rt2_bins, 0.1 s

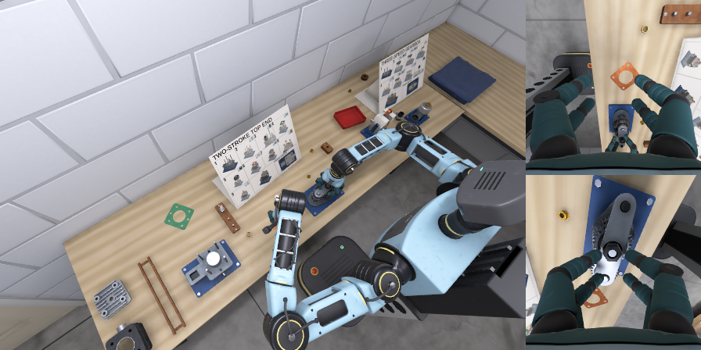R 390 15 118, 0 0 -100, -96 -28 0, 28, tips 19 -22 131, 19 22 131, -19 22 131, -19 -22 131. L 359 303 220, 0 0 -100, 100 -1 0, 53, tips 19 35 131, 19 -35 131, -19 -35 131, -19 35 131. Base. Camera 227 537 1068, 35 -31 -88, -60 -80 4

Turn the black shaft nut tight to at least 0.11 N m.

0 126 126 128 128 128 170 190 128 128 128 128 128 128 128 128 128 128 128 128 128 128 128 128 128 128 134 128 128 128 128 128 128 128 128 128 128 128 128 128 128 128
